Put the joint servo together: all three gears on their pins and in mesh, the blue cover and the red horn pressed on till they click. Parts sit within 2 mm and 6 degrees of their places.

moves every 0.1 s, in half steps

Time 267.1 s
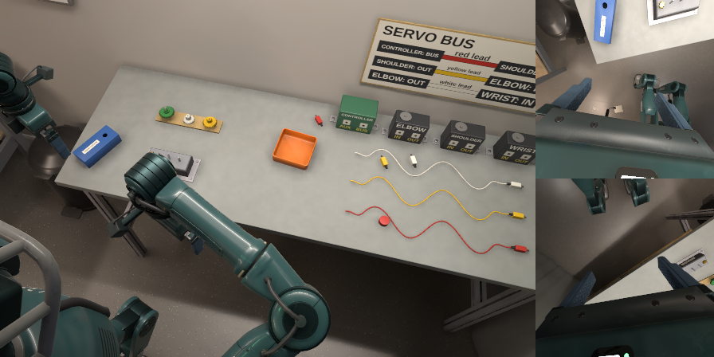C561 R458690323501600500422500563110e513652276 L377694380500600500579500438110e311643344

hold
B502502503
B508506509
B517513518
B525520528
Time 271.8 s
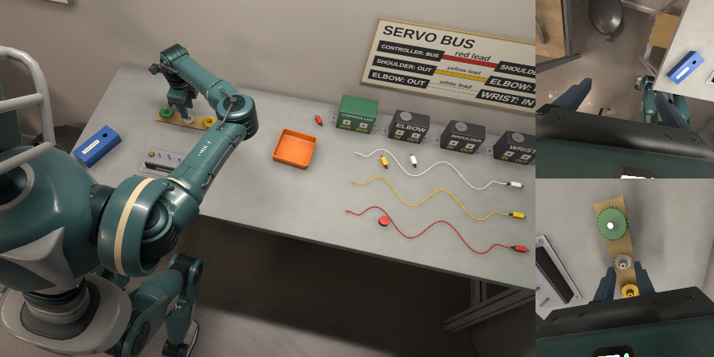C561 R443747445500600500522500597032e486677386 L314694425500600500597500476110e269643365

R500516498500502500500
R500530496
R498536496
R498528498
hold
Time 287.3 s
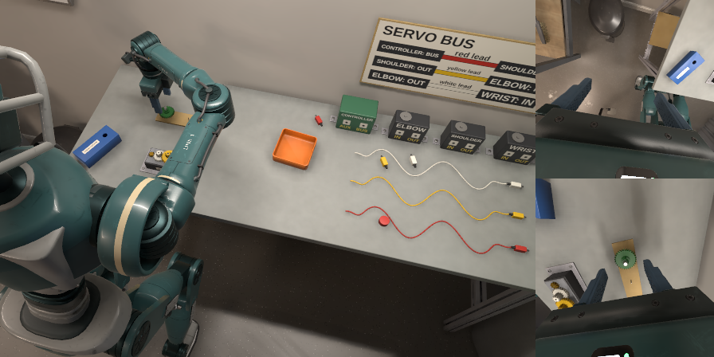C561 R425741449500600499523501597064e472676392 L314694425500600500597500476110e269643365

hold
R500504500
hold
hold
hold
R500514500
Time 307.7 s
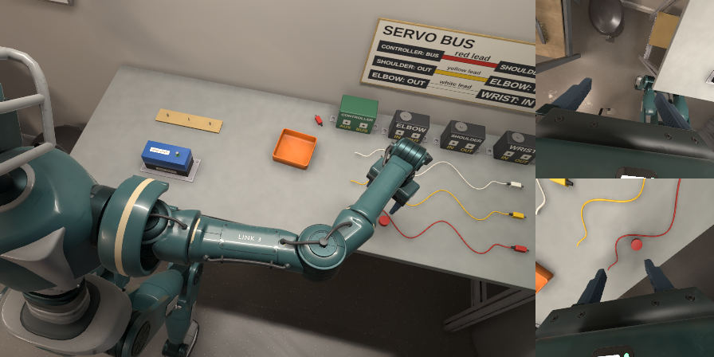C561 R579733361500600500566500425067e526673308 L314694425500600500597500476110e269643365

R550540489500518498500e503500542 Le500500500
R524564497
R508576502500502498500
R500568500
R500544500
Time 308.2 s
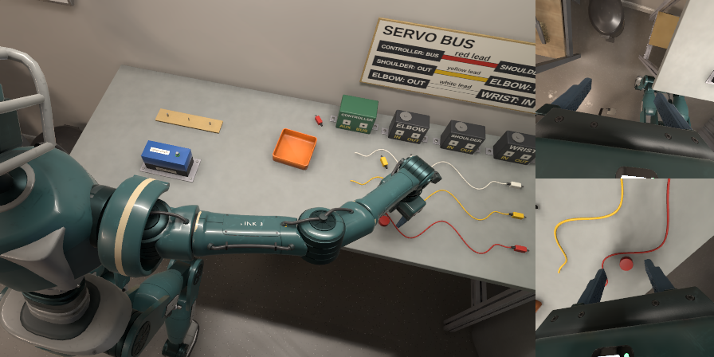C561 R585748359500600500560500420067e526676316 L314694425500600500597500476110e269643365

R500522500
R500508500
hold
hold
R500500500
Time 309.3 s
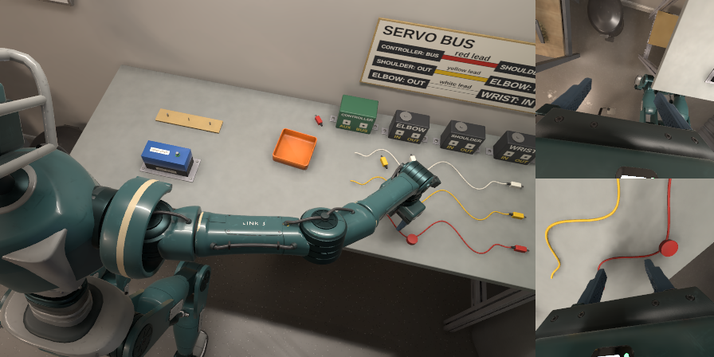C561 R587751357500600500560499420067e529676315 L316694423500600500597500476110e271643363

B483473500
B483473499
B486477499
B491485500
hold
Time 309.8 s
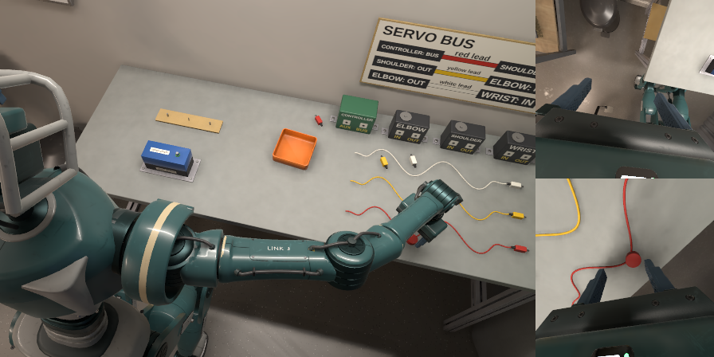C561 R598751346500600500560500420067e539676305 L327694412500600500597500476110e281643353

hold
hold
hold
hold
hold
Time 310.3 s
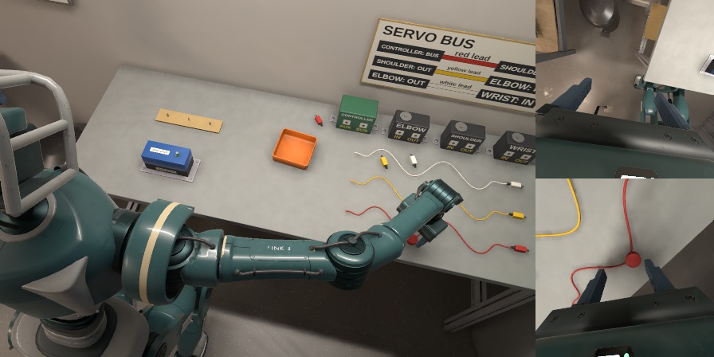C561 R597751347500600500560500420067e538676305 L326694412500600500597500476110e281643353

R500500500500502500474
R504502498500514500500
R506502496500528500500
R506502496500534500500
R506504496500534500500
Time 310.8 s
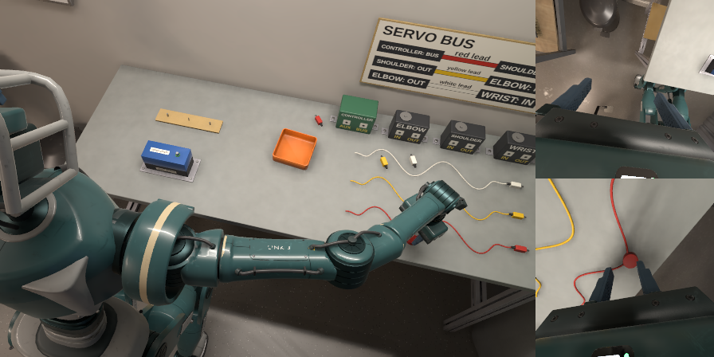C561 R598751346500600500546500411041e539677305 L326694412500600500597500476110e281643353

R508504496500536500500
R508504496500536500500
R506504498500534500500
R506504496500534500500
R506508496500532500500
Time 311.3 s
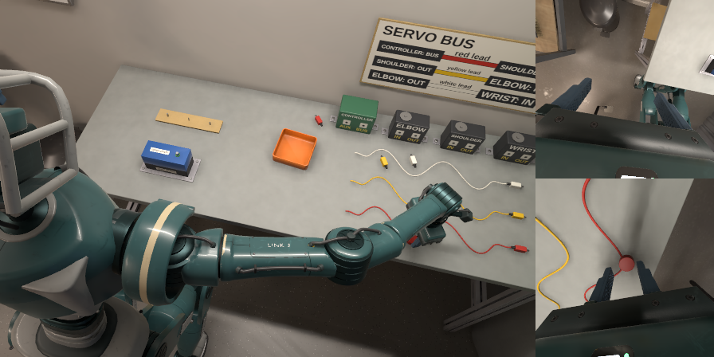C561 R600753345500600500516500401041e538677307 L326694412500600500597500476110e281643353

R508510496500526500500
R506516498502514500500
R504522498500506500500
R500516498
R500506500500500500500
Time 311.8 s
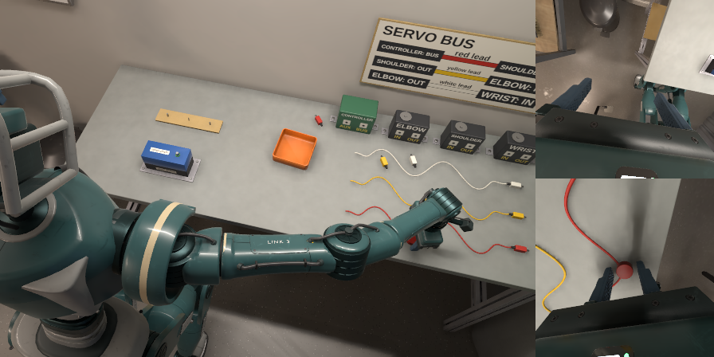C561 R601757344500600500503500400041e538680310 L326694412500600500597500476110e281643353

hold
hold
R500500500500500500460
hold
hold
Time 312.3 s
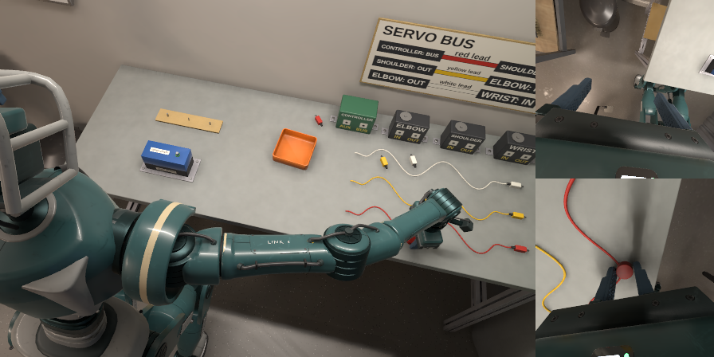C561 R601756344500600500503500400028e538680310 L326694412500600500597500476110e281643353

hold
R500498500
R500482500
R500462500
R498438500
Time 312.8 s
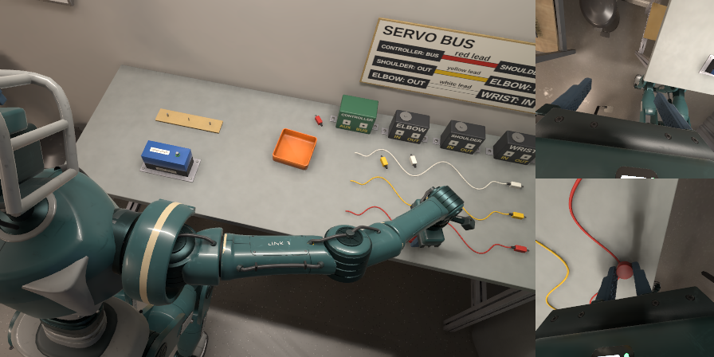C561 R601753344500600500503500400027e538678308 L326694412500600500597500476110e281643353

R494418502
R484404504
R470404509
R446418519
R423440526
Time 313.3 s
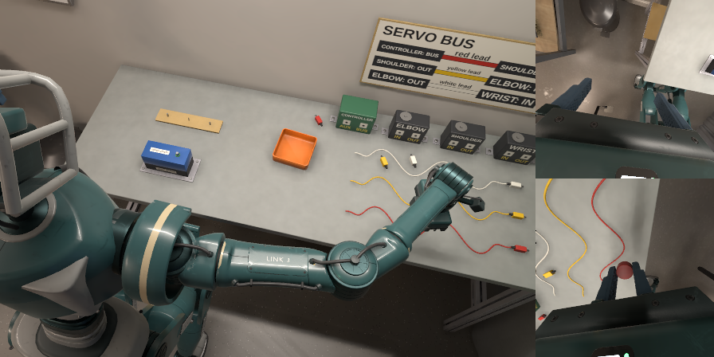C561 R595730347501600500503500400027e538673297 L326694412500600500597500476110e281643353

R407468532500498502500
R399490535
R395502535498496502500
R393502537500494502500
R395502537500492504500
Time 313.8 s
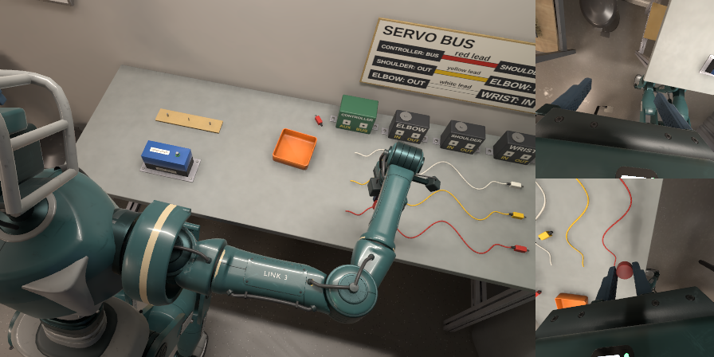C561 R570726356501600500506500400027e537673288 L326694412500600500597500476110e281643353

R393504535500492504500
R393504535500492502500
R393502537500492502500
R393502537498490502500
R395502535498490502500
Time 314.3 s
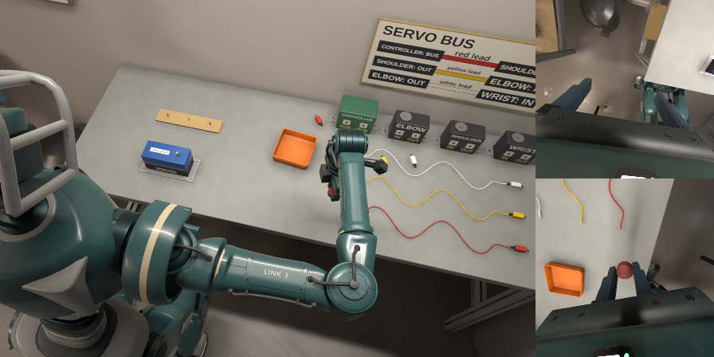C561 R542726365501600500513500401027e537673291 L326694412500600500597500476110e281643353

R397500535500492502500
R397500535500492502500e505490546 Le500500500
R395502535500490502500
R399498537500490500500
R397502535500492502500
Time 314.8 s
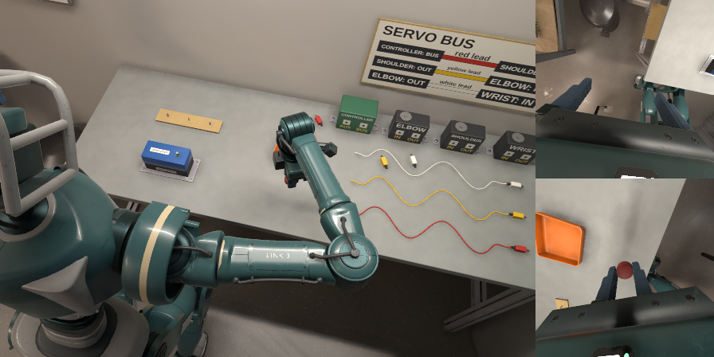C561 R516726375501600500521500402027e539671304 L326694412500600500597500476110e281643353

R397500535500492502500
R397500535500492502500
R397500535500490500500e484484590
R395500535500490500500
R397500535500492500500
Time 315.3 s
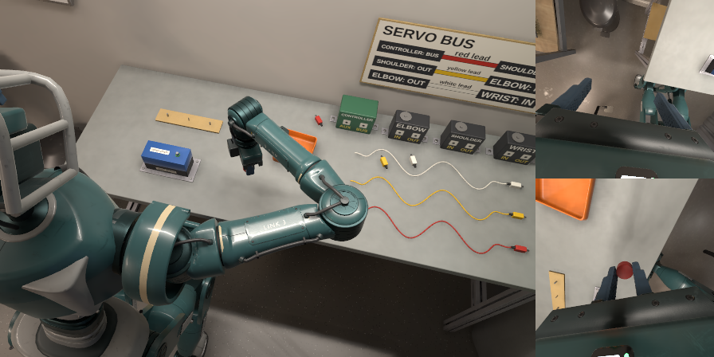C561 R489726384501600500529500404027e536667327 L326694412500600500597500476110e281643353

R399500535500492502500
R399500535500492502500
R397500535500492502500e446488593
R397500535
R397500535
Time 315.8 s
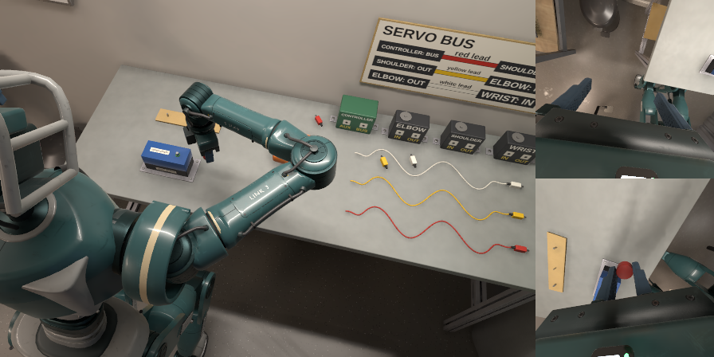C561 R462726394500600499535499406027e523665352 L326694412500600500597500476110e281643353

R401502535
R411510530
R425518526
R454526515
R484528506
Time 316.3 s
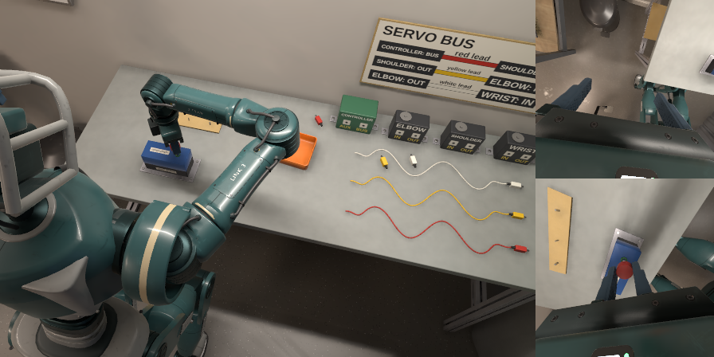C561 R441730401500600500535500406027e507667368 L326694412500600500597500476110e281643353

R498520500
hold
hold
hold
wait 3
R502504500
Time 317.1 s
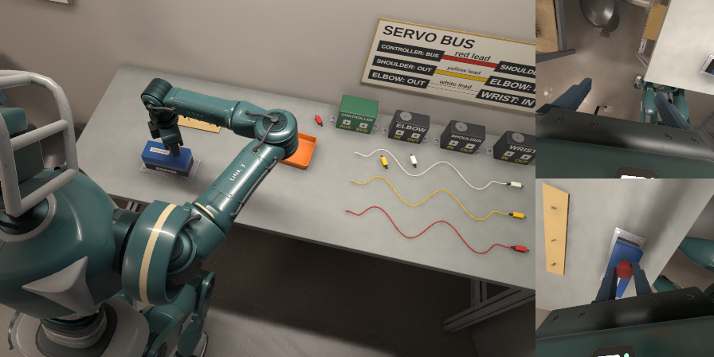C561 R441732401500600500535500406027e507668368 L326694412500600500597500476110e281643353

R502508502
R502512500
R502512500
R502512500
R500510502
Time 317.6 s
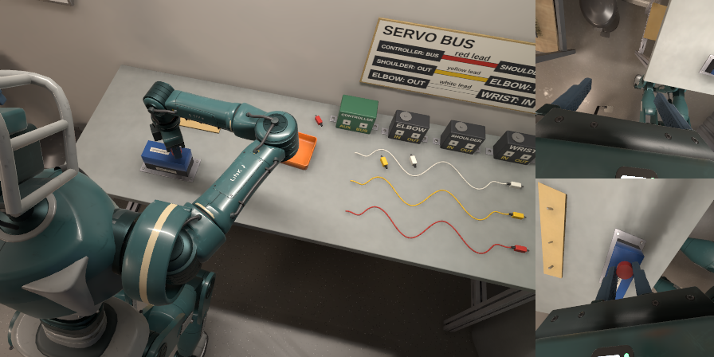C561 R441735401500600500535500406027e507670368 L326694412500600500597500476110e281643353

R500512502
R500512500
R500512500
R500512500
R500512500
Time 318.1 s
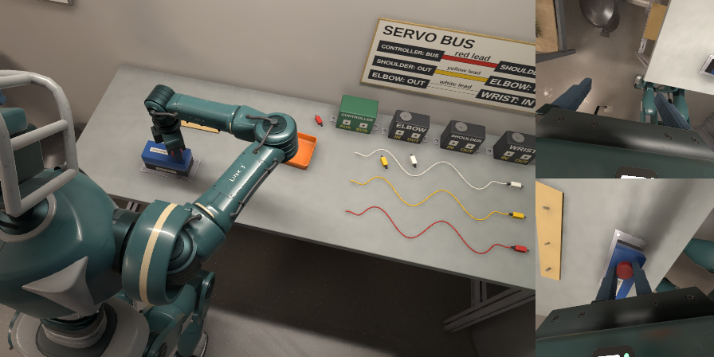C561 R441738401500600500535500406027e507671368 L326694412500600500597500476110e281643353

R500512500
R500516500
R500512500
R500508500
R500504500
R500502500
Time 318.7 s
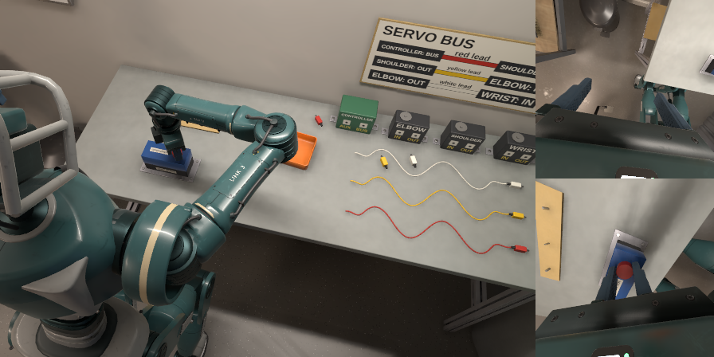C561 R441738401500600500535500406027e507671368 L326694412500600500597500476110e281643353

R500498500
R500494500
hold
hold
R500500500
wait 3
R500500500500500500525
hold
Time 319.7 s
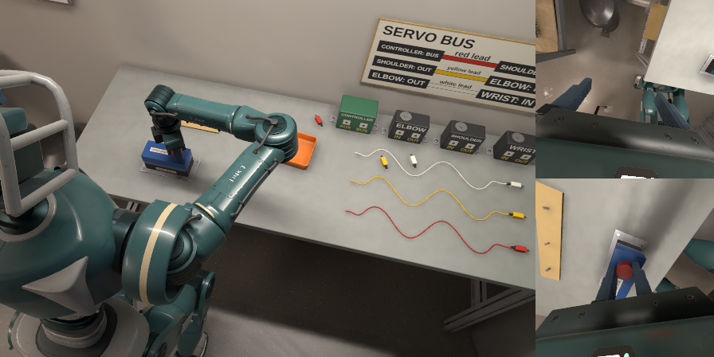C561 R441738401500600500535500406027e507671368 L326694412500600500597500476110e281643353

hold
hold
hold
hold
R500498500
R500486500
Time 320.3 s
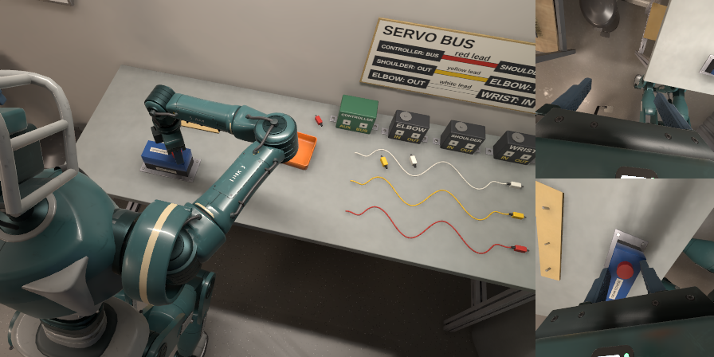C561 R441738401500600500535500406052e507671368 L326694412500600500597500476110e281643353

R500468500
R500450500
R500434500
R500428498
R500426500
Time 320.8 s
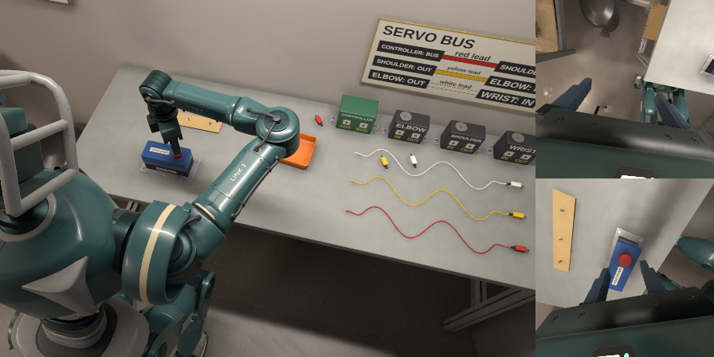C561 R441724401500600500535500406052e508665367 L326694412500600500597500476110e281643353

R498442500
R498460500
R500480500
hold
hold
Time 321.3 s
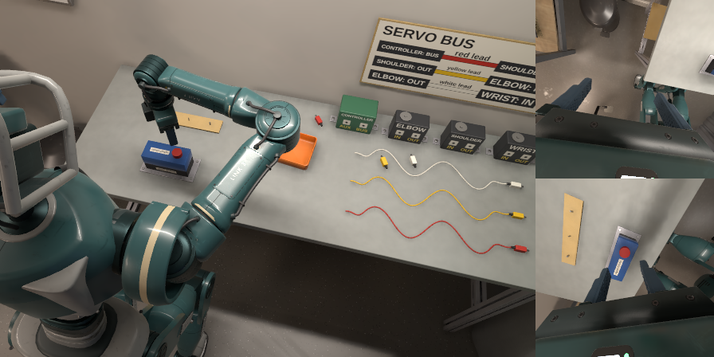C561 R441715401500600500535500406052e507660367 L326694412500600500597500476110e281643353

hold
hold
hold
hold
hold
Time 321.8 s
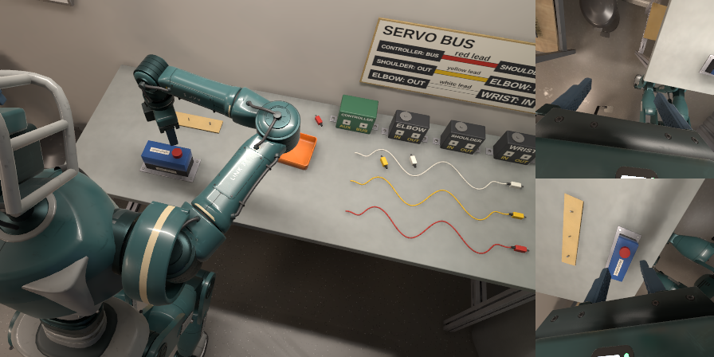C561 R441715401500600500535500406052e507660367 L326694412500600500597500476110e281643353

hold
hold
hold
hold
hold
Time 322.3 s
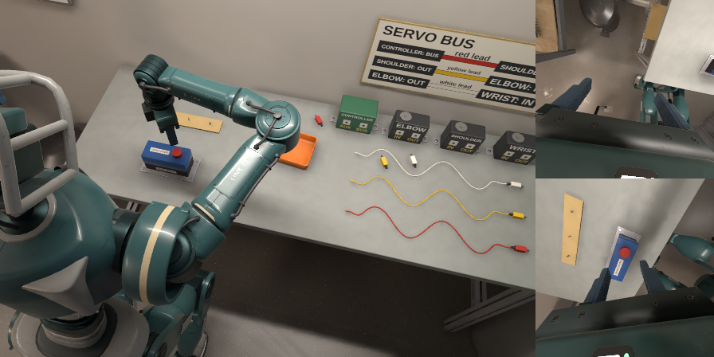C561 R441715401500600500535500406052e507660367 L326694412500600500597500476110e281643353

done
